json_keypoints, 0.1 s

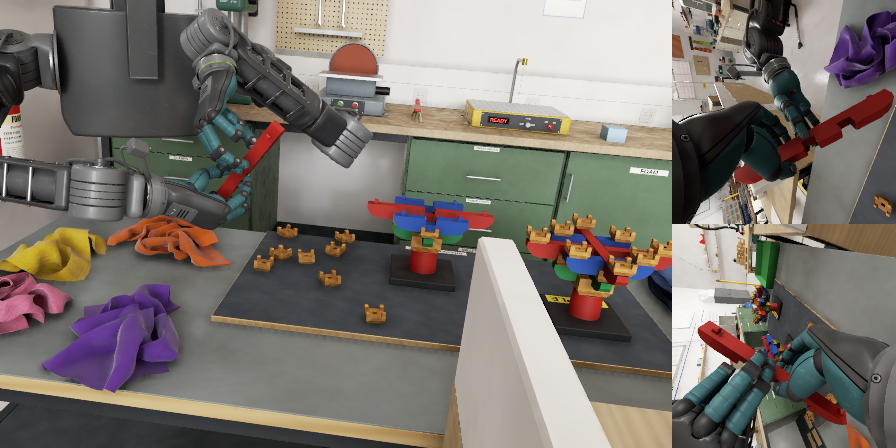R 526 103 286, -67 70 23, 45 64 -62, 16, tips 15 30 124, 24 61 125, 6 61 125, -10 41 59. L 539 117 323, 39 59 -71, -66 72 23, 32, tips 14 -23 124, 24 -70 126, 6 -70 126, -10 -43 56. Base. Camera 1426 -105 549, -86 37 -34, 37 93 7
{"right": {"points": [607.3, 19.4, 258.6, 518.2, 92.1, 297.3, 534.4, 114.9, 275.2], "thumb": [14.6, 30.1, 123.9], "index": [23.6, 60.7, 125.2], "middle": [6.1, 60.6, 125.1], "ring": [-9.7, 40.6, 59.1]}, "left": {"points": [492.1, 46.4, 408.3, 522.0, 135.5, 329.3, 556.1, 98.4, 317.4], "thumb": [14.4, -22.9, 124.5], "index": [23.9, -69.5, 125.8], "middle": [6.0, -69.8, 125.5], "ring": [-9.8, -42.9, 56.1]}, "base": [0.0, 0.0, 0.000]}

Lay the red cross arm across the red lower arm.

{"right": {"points": [607.3, 19.4, 258.9, 521.7, 96.9, 292.9, 531.0, 110.1, 280.2], "thumb": [15.8, 40.4, 121.2], "index": [22.6, 54.9, 123.3], "middle": [5.9, 55.8, 123.1], "ring": [-9.6, 41.4, 57.5]}, "left": {"points": [492.1, 46.5, 408.3, 512.4, 146.1, 332.6, 565.8, 88.1, 314.0], "thumb": [14.4, -8.4, 124.4], "index": [23.8, -85.3, 125.7], "middle": [5.9, -84.8, 125.4], "ring": [-9.8, -39.9, 63.1]}, "base": [-0.2, 0.1, 0.000]}
